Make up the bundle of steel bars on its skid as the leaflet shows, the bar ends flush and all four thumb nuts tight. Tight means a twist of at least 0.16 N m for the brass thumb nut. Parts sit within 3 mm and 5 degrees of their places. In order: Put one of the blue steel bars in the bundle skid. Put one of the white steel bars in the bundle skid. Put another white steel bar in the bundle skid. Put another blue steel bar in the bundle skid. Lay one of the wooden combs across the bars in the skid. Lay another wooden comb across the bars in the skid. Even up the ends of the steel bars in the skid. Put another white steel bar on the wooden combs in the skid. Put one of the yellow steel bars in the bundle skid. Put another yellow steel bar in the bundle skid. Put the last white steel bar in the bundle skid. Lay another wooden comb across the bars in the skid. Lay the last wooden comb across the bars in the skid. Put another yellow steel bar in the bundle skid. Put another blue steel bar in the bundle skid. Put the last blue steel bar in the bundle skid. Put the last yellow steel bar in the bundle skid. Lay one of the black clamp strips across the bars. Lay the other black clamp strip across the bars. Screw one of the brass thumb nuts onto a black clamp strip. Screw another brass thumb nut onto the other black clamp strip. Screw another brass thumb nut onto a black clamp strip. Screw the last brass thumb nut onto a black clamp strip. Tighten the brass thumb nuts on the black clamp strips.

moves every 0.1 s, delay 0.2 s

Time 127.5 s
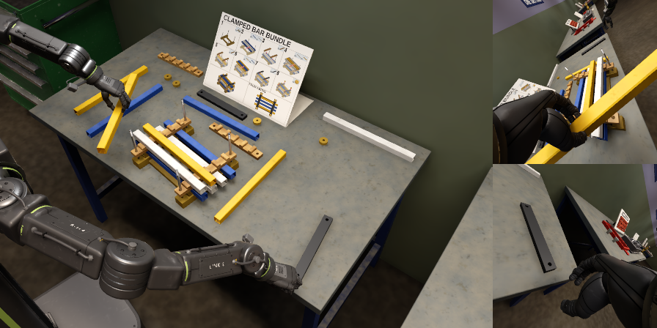C548 R518779390500600500600500502033t512517604i520562606m506562606r492533556l482533550e436697359 L390741527500600500401500510020t512476604i520444605m505444605r492464547l482465543e297678550

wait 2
B500499501
B502495505
B504488511
L500498499 B507481518
B510474525
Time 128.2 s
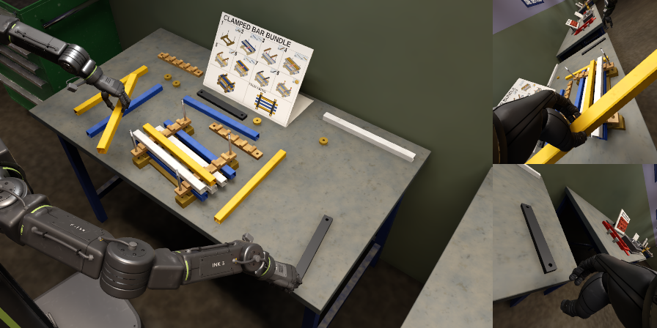C548 R519778391500600500600500503033t512517604i520562606m506562606r492533556l482533550e440697359 L390741527500600500400500509020t512476604i520444605m505444605r492464547l482465543e298678548

B512468532
B514462538
B517456543
B519451547
B521447552
